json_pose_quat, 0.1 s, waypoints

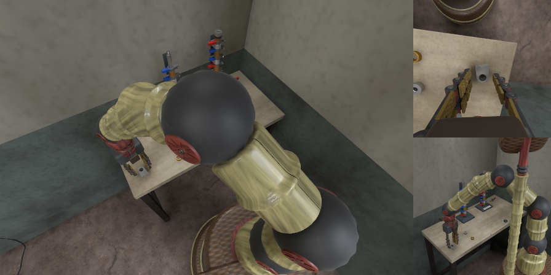R 410 354 763, -1 0 -100, -45 89 1, 46. Base. Camera 41 178 1502, 51 -13 -85, -25 -97 0
{"arm": {"position": [0.410, 0.354, 0.763], "rotation": [0.002, 0.234, -0.972, -0.002], "gripper": 0.046}, "base": [0.000, 0.000, 0.000]}

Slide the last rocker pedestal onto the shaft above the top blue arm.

{"arm": {"position": [0.410, 0.355, 0.750], "rotation": [0.001, 0.231, -0.973, -0.004]}, "base": [0.001, -0.001, 0.000]}
